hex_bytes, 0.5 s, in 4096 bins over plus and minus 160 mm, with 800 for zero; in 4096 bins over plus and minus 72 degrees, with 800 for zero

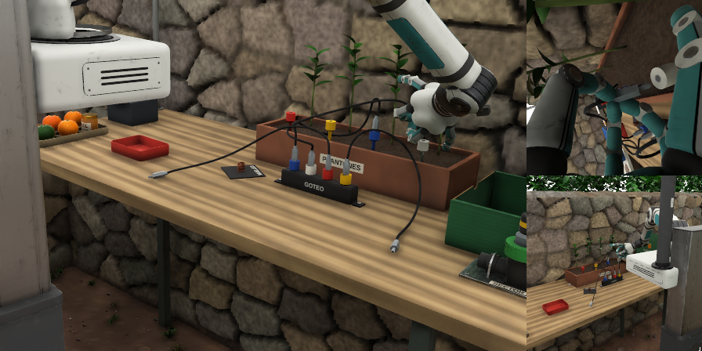R 343 297 1281, -14 44 89, -81 47 -36, 6, tips 0 -10 132, 89 -29 145, 6 13 133, -5 8 132, -88 -29 146. Base. Camera 476, 1 33 95, 100 -4 0

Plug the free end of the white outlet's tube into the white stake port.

86483687280F7AD85DFFF8007DB81F80080080081081B8207E581B82A7F27FE7FF800800800
